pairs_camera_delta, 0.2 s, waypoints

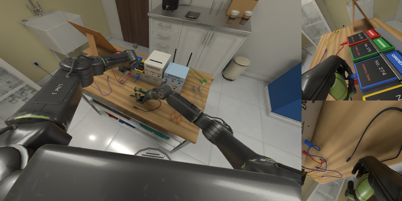R -109 -54 651, -94 -30 19, -1 55 83, 10, tips 17 29 106, 18 64 108, 7 43 74, -10 40 66, -21 39 60. L -176 -238 784, 15 25 96, 94 26 -21, 1, tips 15 -35 106, 19 -56 108, 7 -45 63, -10 -43 56, -22 -42 51. Base. Head 7 57. Camera 604, 0 -55 -84

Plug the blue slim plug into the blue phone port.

R: position x=+1 y=+0 z=+1 grip=+1 thumb thumb_x=+0 thumb_y=+0 thumb_z=+0 index index_x=+0 index_y=+0 index_z=-1 middle middle_x=+0 middle_y=+0 middle_z=+0 ring ring_x=+0 ring_y=+0 ring_z=+0 little little_x=+0 little_y=+0 little_z=+0 | L: position x=+4 y=-5 z=+1 rotation rx=+0.2 ry=+0.3 rz=+0.2 thumb thumb_x=+6 thumb_y=-20 thumb_z=-13 index index_x=+5 index_y=+20 index_z=-14 middle middle_x=+0 middle_y=+0 middle_z=+0 ring ring_x=+0 ring_y=-1 ring_z=+0 little little_x=+0 little_y=+0 little_z=+0 | base forward=+0 left=+0 turn_left=+0.0
